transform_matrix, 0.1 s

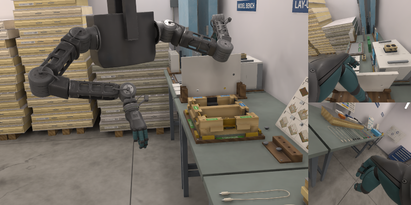R 485 -168 124, 0 0 -100, 99 -16 0, 20, tips 15 29 124, 23 65 126, 6 64 125, -10 40 66. L -113 775 371, 14 34 -93, 99 -12 11, 96, tips 15 13 123, 21 -106 124, 4 -106 125, -13 -106 122. Base. Camera 1534 -658 657, -84 45 -30, 49 87 -6
right matrix: 0.164 0.986 0.000 0.485 0.986 -0.164 0.001 -0.168 0.001 0.000 -1.000 0.124; gripper: 0.020; thumb: 0.015 0.029 0.124; index: 0.023 0.065 0.126; middle: 0.006 0.064 0.125; ring: -0.010 0.040 0.066
left matrix: 0.078 0.987 0.142 -0.113 0.931 -0.123 0.343 0.775 0.356 0.106 -0.928 0.371; gripper: 0.096; thumb: 0.015 0.013 0.123; index: 0.021 -0.106 0.124; middle: 0.004 -0.106 0.125; ring: -0.013 -0.106 0.122
base: 0.000 0.000 0.000

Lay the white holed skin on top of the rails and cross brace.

right matrix: 0.164 0.986 -0.001 0.485 0.986 -0.164 0.000 -0.168 0.000 -0.001 -1.000 0.124; middle: 0.006 0.065 0.125
left matrix: 0.153 0.966 0.207 -0.123 0.898 -0.223 0.379 0.768 0.413 0.128 -0.902 0.386; ring: -0.013 -0.107 0.122
